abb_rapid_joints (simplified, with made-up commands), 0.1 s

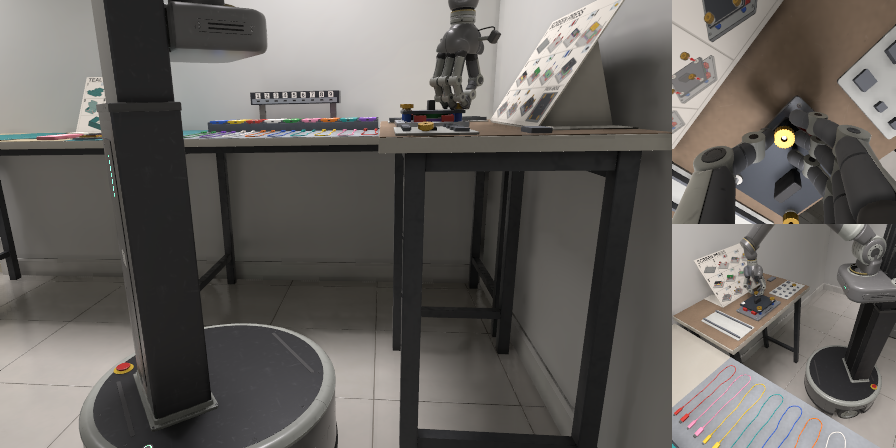R joints -6 49 -32 93 18 55 123, 631 -172 914, 1 0 -100, -100 -4 -1, 24, tips 0 -24 176, 30 15 177, 0 23 178, -30 17 176. Torso joints 815. Base. Camera -254 -997 909, 51 82 -26, 85 -53 -2
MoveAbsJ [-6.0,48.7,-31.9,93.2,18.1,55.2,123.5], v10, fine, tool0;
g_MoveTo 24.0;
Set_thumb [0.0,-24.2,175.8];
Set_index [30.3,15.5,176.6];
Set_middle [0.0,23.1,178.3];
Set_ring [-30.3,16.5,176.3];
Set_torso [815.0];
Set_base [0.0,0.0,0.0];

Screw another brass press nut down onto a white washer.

MoveAbsJ [-10.7,51.4,-39.2,93.1,24.2,58.9,145.2], v300, fine, tool0;
g_MoveTo 8.8;
Set_thumb [0.0,-14.4,172.6];
Set_index [30.3,15.8,176.7];
Set_middle [0.0,12.3,174.5];
Set_ring [-30.3,16.2,176.9];
Set_base [0.1,0.0,0.0];
